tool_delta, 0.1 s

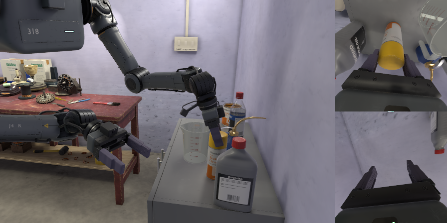R -82 303 534, 79 26 -56, 58 0 82, 84. L 185 363 789, 33 94 -6, 17 0 98, 65. Base. Camera 520, 0 32 95, 100 -1 0

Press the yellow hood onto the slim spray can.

R500500500 L502501503500500500529 B500500500
